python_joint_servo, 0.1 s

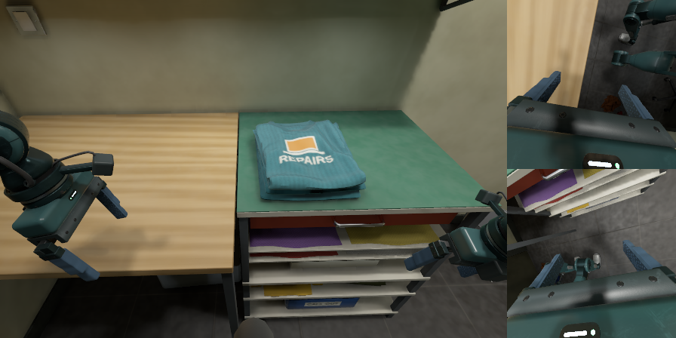R joints 62 90 -81 121 -95 57 31, 362 -360 839, 20 21 -96, 0 -98 -21, 110. L joints 74 74 -72 126 -83 83 -38, 358 250 934, 1 -25 -97, -100 -2 0, 108. Torso joints 358. Base. Head 0 40. Camera 114 0 1295, 77 0 -64, 0 -100 0
right.servo_j([1.085, 1.579, -1.421, 2.113, -1.664, 0.999, 0.549])
right.gripper.move(0.110)
left.servo_j([1.296, 1.290, -1.254, 2.191, -1.450, 1.453, -0.662])
left.gripper.move(0.108)
torso.move(0.358)
base.move(0.000, 0.000, 0.000)
head.move(0.001, 0.698)

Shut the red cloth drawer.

finish()
